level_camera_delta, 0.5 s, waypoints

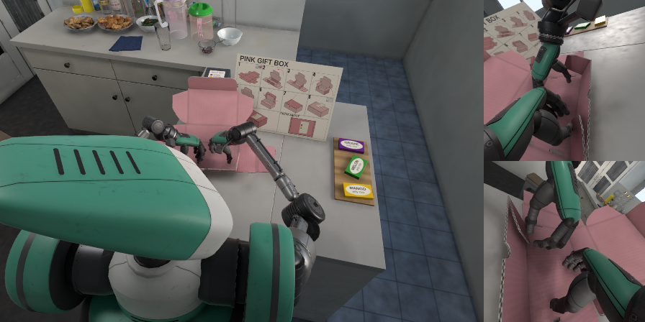R -64 855 750, 0 100 1, -74 -1 67, 70, tips 15 3 124, 21 88 125, 4 88 125, -12 90 122, -28 91 108. L -159 837 698, 10 97 -20, -86 -1 -51, 18, tips 15 -30 123, 21 -60 124, 4 -65 124, -13 -65 121, -28 -67 110. Base. Camera 1672, 2 76 64, 100 -2 0

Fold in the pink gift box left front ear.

R502510500500500501498t500502500i500500500m500501500r500500500l500500500 L446469526515482503502t500502501i500493501m500499501r500497501l501497500 B500500500
